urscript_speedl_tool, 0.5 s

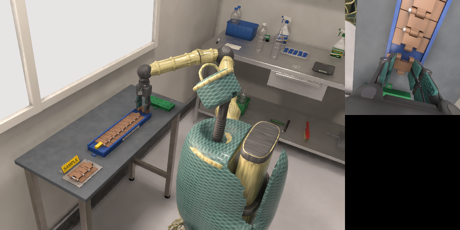R -88 1029 1631, 0 100 0, -88 0 48, 42. Base. Camera 1100, 5 55 83, 100 -9 0

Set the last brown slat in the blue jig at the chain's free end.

speedl(in_tool([0.000, -0.001, 0.008, 0.00, -0.01, 0.02]), a=5)
rq_move(181)
set_base([0.000, 0.000, 0.000])
